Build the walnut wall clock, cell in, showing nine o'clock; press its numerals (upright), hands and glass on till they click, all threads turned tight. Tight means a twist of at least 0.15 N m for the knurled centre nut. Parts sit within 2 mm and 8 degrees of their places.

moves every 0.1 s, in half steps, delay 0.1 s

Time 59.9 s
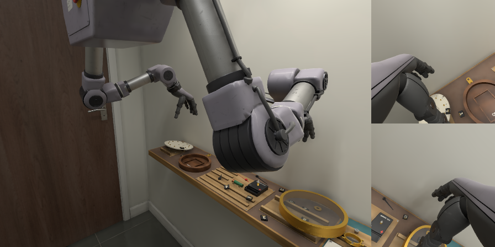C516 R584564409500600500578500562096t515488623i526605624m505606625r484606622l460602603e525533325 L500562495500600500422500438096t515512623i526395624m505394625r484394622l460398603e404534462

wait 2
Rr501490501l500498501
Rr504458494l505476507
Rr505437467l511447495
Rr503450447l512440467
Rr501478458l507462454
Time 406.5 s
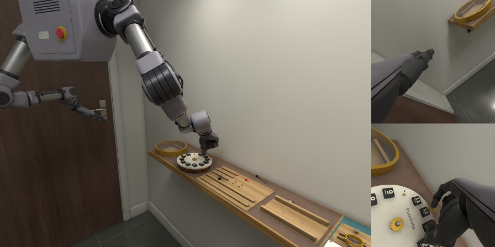C516 R525607478504600501535498594013t515527608i523567610m505543574r489541566l473537559e485516393 L358594539500600500417500445029t556396575i530357596m505347602r480355597l456377585e311533452

R500494494499446503500
R500494494499446503500
R502492493499446503500
R500492494499446503500
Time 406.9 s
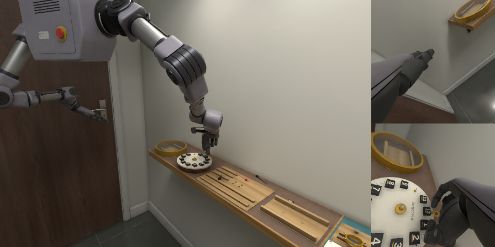C516 R525605477502600502490498599013t515527608i523567610m505543574r489541566l473537559e505501399 L358594539500600500417500445029t556396575i530357596m505347602r480355597l456377585e311533452

R500490494499440504500
R499488492499430504500
R501484489501430504500
R499482484499440504500
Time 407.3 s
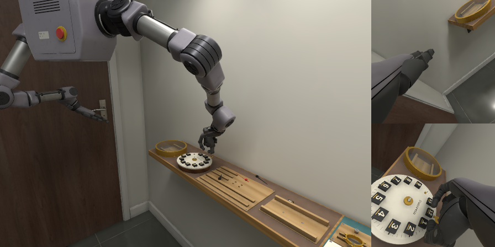C516 R525604476500600502453498588013t515527608i523567610m505543574r489541566l473537559e511498404 L358594539500600500417500445029t556396575i530357596m505347602r480355597l456377585e311534452

R499476477499460504500
R500470475499482503500
R501476479
hold
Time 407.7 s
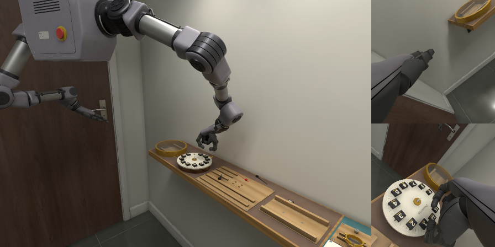C516 R525598471497600502429497570013t515527608i523567610m505543574r489541566l473537559e517491408 L358594539500600500417500445029t556396575i530357596m505347602r480355597l456377585e311533452

hold
R497500499
hold
hold
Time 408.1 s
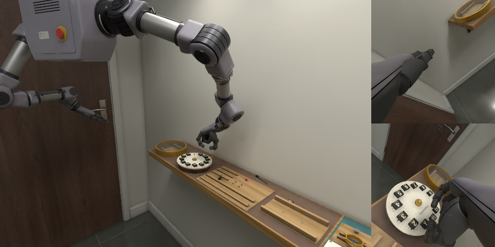C516 R525597470497600502429496570013t515527608i523567610m505543574r489541566l473537559e518490408 L358594539500600500417500445029t556396575i530357596m505347602r480355597l456377585e311534452

hold
B499496498
B498487492
B496474485
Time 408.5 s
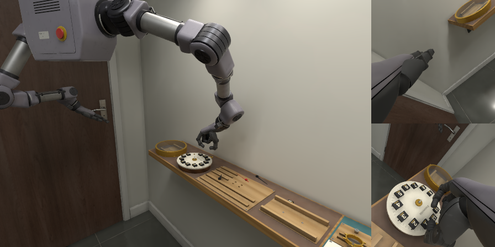C516 R525597470497600502429496570013t515527608i523567610m505543574r489541566l473537559e518490408 L358593539500600500417500445029t556396575i530357596m505347602r480355597l456377585e312534452

B494462477
B492451471
B490442466
B489436462
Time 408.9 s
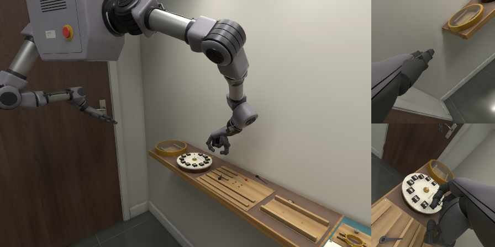C516 R540597451497600502434496575013t515527608i523567610m505543574r489541566l473537559e531490386 L379593532500600500413500451029t556396575i530357596m505347602r480355597l456377585e329534448

B489435461
B489434461
R500500500 B489438463
B490445467
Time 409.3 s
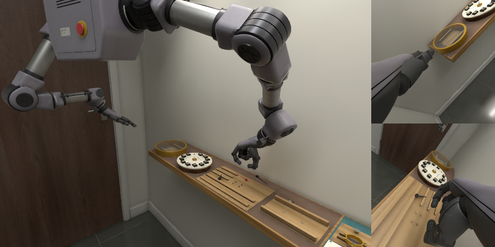C516 R562597419498600503443497582013t515527608i523567610m505543574r489541566l473537559e544490356 L411594518500600500408500461029t556396575i530357596m505347602r480355597l456377585e351534440

B491452471
B494462478
B496476485
B498489493
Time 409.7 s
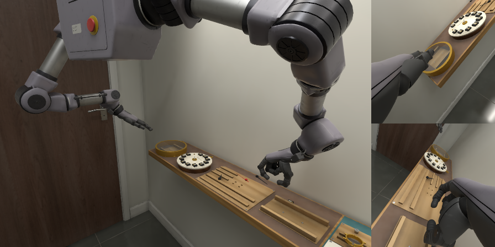C516 R573597397498600503449497586013t515527608i523567610m505543574r489541566l473537559e550490340 L430594506500600500405500468029t556396575i530357596m505347602r480355597l456377585e362534435

hold
hold
hold
hold
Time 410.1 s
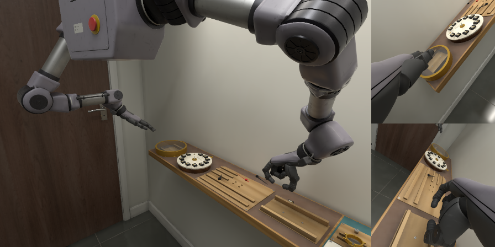C516 R574597394498600503450496587013t515527608i523567610m505543574r489541566l473537559e551490336 L432594505500600500405500469029t556396575i530357596m505347602r480355597l456377585e364534434

hold
hold
R515512506
R530528515
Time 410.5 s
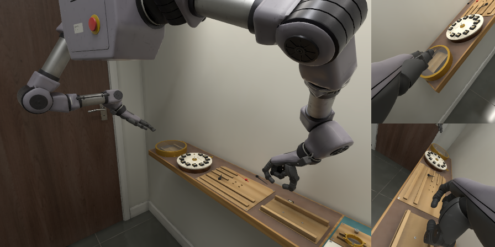C516 R575597394498600503450497587013t515527608i523567610m505543574r489541566l473537559e551490336 L432594505500600500405500469029t556396575i530357596m505347602r480355597l456377585e364534434

R549548526
R561560533
R562564534499498498500
R555560533
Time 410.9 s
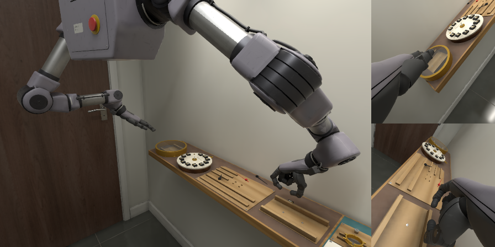C516 R585608400497600503450496587013t515527608i523567610m505543574r489541566l473537559e544512344 L432594505500600500405500469029t556396575i530357596m505347602r480355597l456377585e364534434

R540550525
R525536517
R513520506
hold
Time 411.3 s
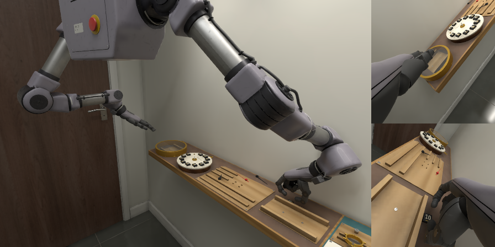C516 R592617405498600503449496586013t515527608i523567610m505543574r489541566l473537559e545526364 L432594505500600500405500469029t556396575i530357596m505347602r480355597l456377585e364534434

hold
hold
R500500500
R499502503
R495504504501502502500
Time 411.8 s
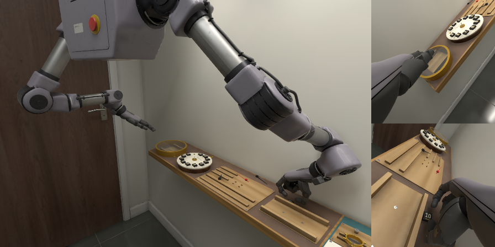C516 R593617404498600503449497586013t515527608i523567610m505543574r489541566l473537559e545526364 L432594505500600500405500469029t556396575i530357596m505347602r480355597l456377585e364534434

R495508504
R498510501500500500500
R500512500
R500512500
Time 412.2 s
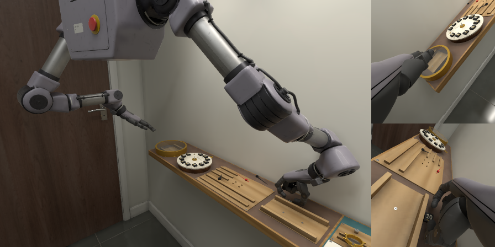C516 R592619405497600503450496586013t515527608i523567610m505543574r489541566l473537559e545526365 L432594505500600500405500469029t556396575i530357596m505347602r480355597l456377585e364534434

R501512502
R500510500
R500508500
hold
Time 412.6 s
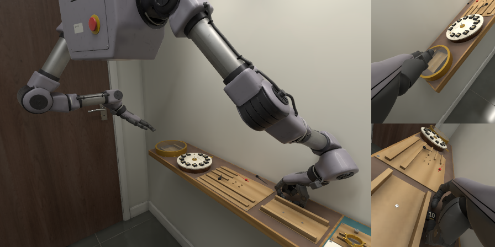C516 R592621405498600503450496586013t515527608i523567610m505543574r489541566l473537559e545528368 L432594505500600500405500469029t556396575i530357596m505347602r480355597l456377585e364534434

R500502500
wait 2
Ri500498499
Rt500504500i499495499
Ri499495500
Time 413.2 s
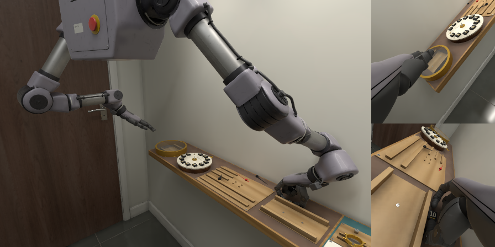C516 R592622405498600503450496586013t515527608i523566610m505543574r489541566l473537559e545528369 L432594505500600500405500469029t556396575i530357596m505347602r480355597l456377585e364534434

Rt500504500i499495500
Ri499495500
Rt500502500i499495500
Rt500499499i500499499
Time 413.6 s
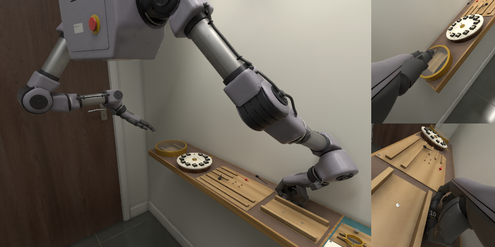C516 R592622405498600503450496586006t515531609i522560610m505543574r489541566l473537559e545528369 L432594505500600500405500469029t556396575i530357596m505347602r480355597l456377585e364534434

Rt501503498i500497497m500500498r500500499l500500498
Rt501506497i499495496m500500497r500500497
Rm500500497l500500497
Rt501508498i499493498m500500497r500500497
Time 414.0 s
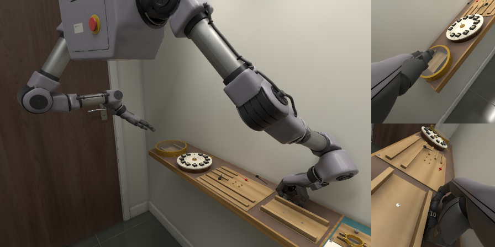C516 R592622405498600503450496586005t515531608i522559609m505543572r489541564l473537558e545528368 L432594505500600500405500469029t556396575i530357596m505347602r480355597l456377585e364534434

Rm500500497r500500497l500500498
Ri499492497m500500497l500500498
Rm500500497r500500497l500500498
R500492500m500500497l500500498
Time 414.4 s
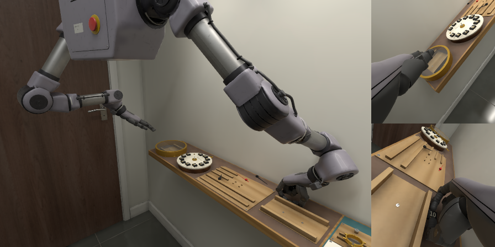C516 R592622405498600503450496586005t515531608i522558610m505543569r489541561l473537555e545528368 L432594505500600500405500469029t556396575i530357596m505347602r480355597l456377585e364533434

R500482500m500500497r500501497l500501498
R496462495500504500500
R491444490500512500500m500501498r500501498l500501498
R479428488500532500500
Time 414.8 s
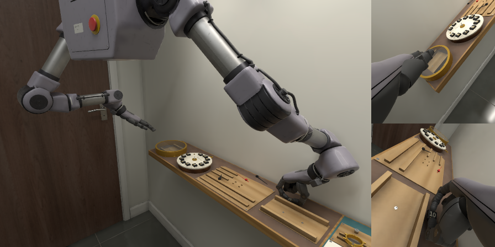C516 R591616405498600503451497587005t515531609i522558610m505543565r488542557l473538553e544523358 L432593505500600500405500469029t556396575i530357596m505347602r480355597l456377585e364534434

R471422495500556500500
R462432506501566502500m500501499r500501499l500501499
R463454516503560501500
R465468522502556499500
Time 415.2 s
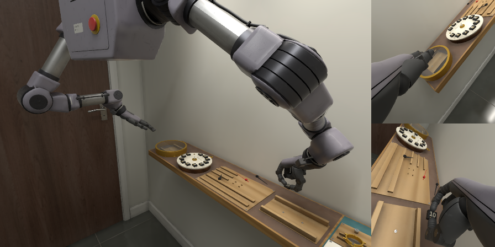C516 R586603403499600502481498598006t515531609i522558610m505545564r488542556l473539551e544506339 L432594505500600500405500469029t556396575i530357596m505347602r480355597l456377585e364533434

R468480523502550499500
R471490526503544501500
R472494530503544501500
R472498530502548499500
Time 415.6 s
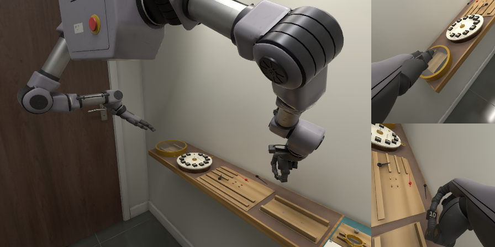C516 R580598408499600502517498598006t515531609i522558610m505545563r488543555l472540551e539500332 L432594505500600500405500469029t556396575i530357596m505347602r480355597l456377585e364534434

R469508533501556497500
R466522538499566498500
R468540538499576498500
R474556530499576498500
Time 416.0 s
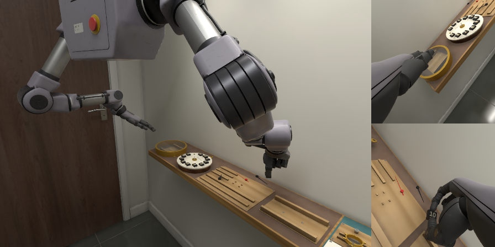C516 R572600416501600503559497580006t515531609i522558610m505545563r488543555l472540551e509525337 L432594505500600500405500469029t556396575i530357596m505347602r480355597l456377585e364534434

R482568521500570500500
R489572512500558500500
R496562506499536498500
R498550501499518498500
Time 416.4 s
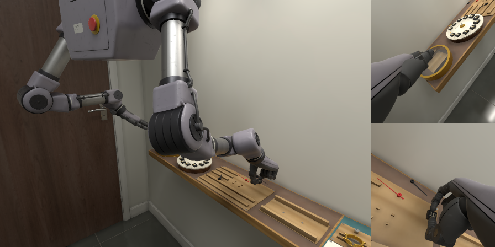C516 R569612420502600503587497549006t515531609i522558610m505545563r488543555l472540551e494537351 L432593505500600500405500469029t556396575i530357596m505347602r480355597l456377585e364534434

R500526500
hold
hold
hold
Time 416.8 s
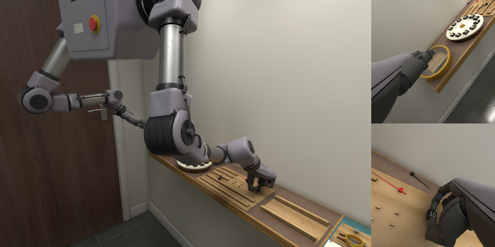C516 R569619420503600502591497542006t515531609i522558610m505545563r488543555l472540551e491540356 L432594505500600500405500469029t556396575i530357596m505347602r480355597l456377585e364534434

R500502500
hold
R502504499
R502504499
R500506500
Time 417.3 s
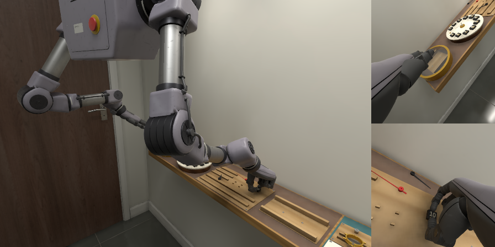C516 R569619420503600502591497542006t515531609i522558610m505545563r488543555l472540551e492540356 L432594505500600500405500469029t556396575i530357596m505347602r480355597l456377585e364534434

R500508500
R500508500
R500506500
R500500500
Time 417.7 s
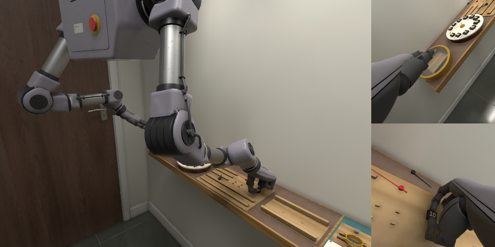C516 R569621420503600502591496542006t515531608i522558610m505545563r488543555l472540551e492541357 L432594505500600500405500469029t556396575i530357596m505347602r480355597l456377585e364533434

hold
hold
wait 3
R498500501t501505498i500495497
Rt500501499i500499499
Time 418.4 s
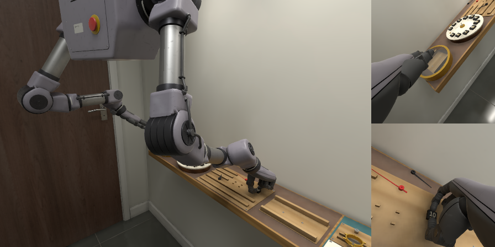C516 R569620420503600502591497542006t515531609i522558610m505545563r488543555l472540551e492541357 L432594505500600500405500469029t556396575i530357596m505347602r480355597l456377585e364534434

Rt500499500i500501500
hold
Rt500499500i500501500
Rt500498500i500501500
Rt500496500i500504500
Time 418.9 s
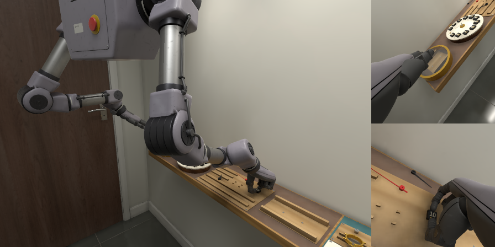C516 R569620420503600502591497542008t515530609i522559610m505545563r488543555l472540551e491541357 L432594505500600500405500469029t556396575i530357596m505347602r480355597l456377585e364534434

Rt501494500i501507500m500499504r500499504l500499503
Rt500497500m500500506r500499505l501498505
Rt501500500m500500506r500499506l500498506
R500498500t500502500m500500506r500499505l500499505
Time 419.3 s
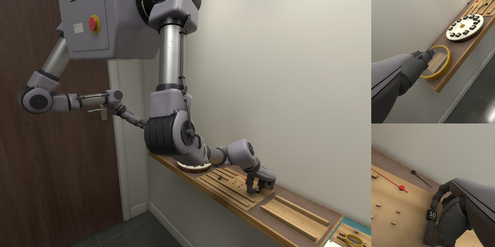C516 R569620420503600502591497542016t515525608i523566610m505545568r488542560l473538555e491541357 L432594505500600500405500469029t556396575i530357596m505347602r480355597l456377585e364534434

R500496500t500501500m500499505r500499505
R500488500r500499504l500500502
R500476500m500499502
R500472500
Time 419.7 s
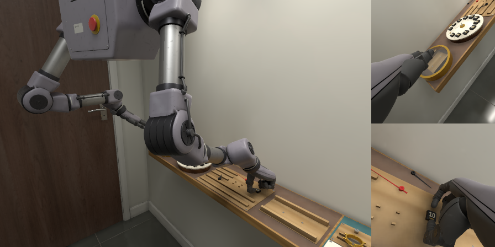C516 R569619420503600502591497542014t516526608i523567610m505544573r489540565l473537559e491540357 L432594505500600500405500469029t556396575i530357596m505347602r480355597l456377585e364534434

R499482498
hold
hold
R508490480501488502500
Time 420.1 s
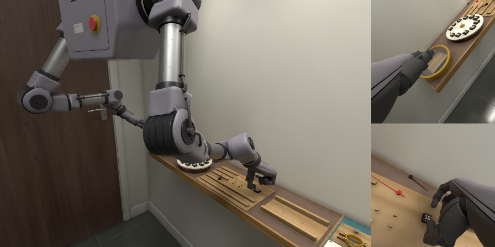C516 R569615420503600502591497542014t516526608i523567610m505543574r489540566l473537559e491539354 L432594505500600500405500469029t556396575i530357596m505347602r480355597l456377585e364534434

R518480458499472504500
R527472434499450504500
R528468430502436506500
R524470438502436508500
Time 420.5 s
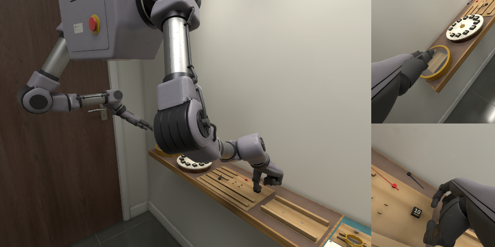C516 R572612412500600502581499559014t516526608i523567610m505543574r489540566l473537559e501531343 L432594505500600500405500469029t556396575i530357596m505347602r480355597l456377585e364533434

R519474449502442508500
R515478457502448508500
R513482462500456506500
R513486468499466504500
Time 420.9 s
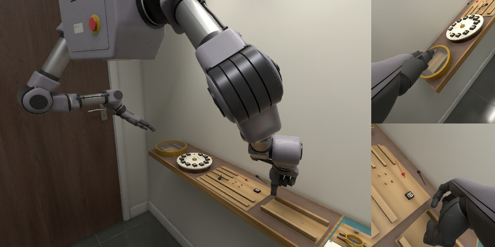C516 R576606400494600502545501589014t516526608i523567610m505543574r489540566l473537559e529505329 L432594505500600500405500469029t556396575i530357596m505347602r480355597l456377585e364533434

R510490473499470504500
R510490473499470504500
R508488474500470506500
R509486470500468506500
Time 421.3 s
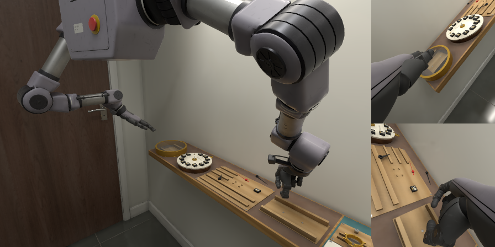C516 R578604394492600500524502597014t516526608i523567610m505543574r489540566l473537559e545492332 L432594505500600500405500469029t556396575i530357596m505347602r480355597l456377585e364533434

R515480461502458506500
R520474451502450508500
R520472451502456508500
R513478458502468506500
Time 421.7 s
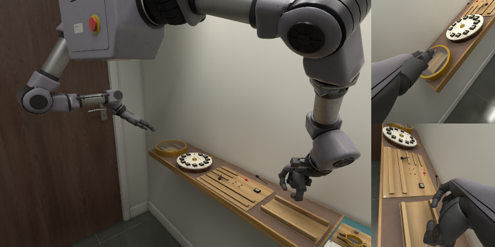C516 R582599385488599498494501600014t516526608i523567610m505543574r489540566l473537559e553486337 L432594505500600500405500469029t556396575i530357596m505347602r480355597l456377585e364533434

R506488475501484504500
hold
R501500497
hold
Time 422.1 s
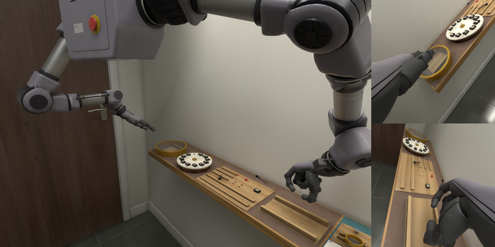C516 R583597381487599498484500599014t516526608i523567610m505543574r489540566l473537559e554485337 L432594505500600500405500469029t556396575i530357596m505347602r480355597l456377585e364533434

hold
B498504509
R498500501 B494512525
B488521544
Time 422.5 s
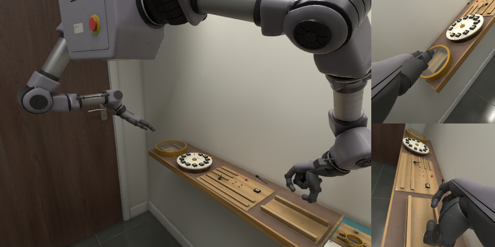C516 R583597383487599497482500598014t516526608i523567610m505543574r489540566l473537559e554485341 L431594505500600500405500467029t556396575i530357596m505347602r480355597l456377585e362534432

B484528558
B483531564
B484530562
B486526554
